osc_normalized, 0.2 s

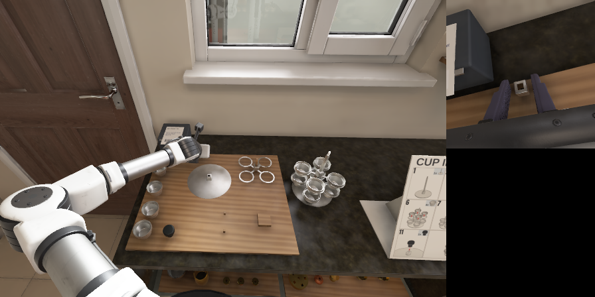R 880 -88 43, 67 -23 -70, -33 -94 0, 32. Base. Head -15 43. Camera 250 -22 640, 71 -19 -68, -26 -97 0

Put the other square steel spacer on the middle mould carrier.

[-0.003, -0.001, -0.011, 0.000, 0.000, 0.000, 1.00, 0.000, 0.000, 0.000, 0.000, 0.000]
